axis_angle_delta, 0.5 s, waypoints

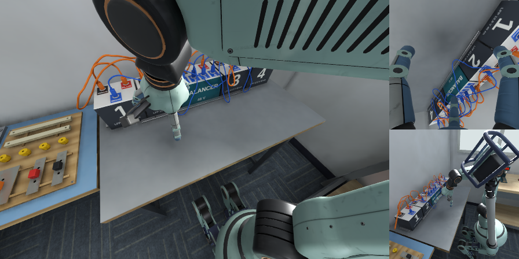R 351 145 194, 42 -1 -91, 91 -1 43, 142, tips 0 -82 147, 71 41 147, -70 41 147. Base. Camera 87 180 448, 54 -24 -81, -41 -91 0

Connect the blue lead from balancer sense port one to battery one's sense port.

done
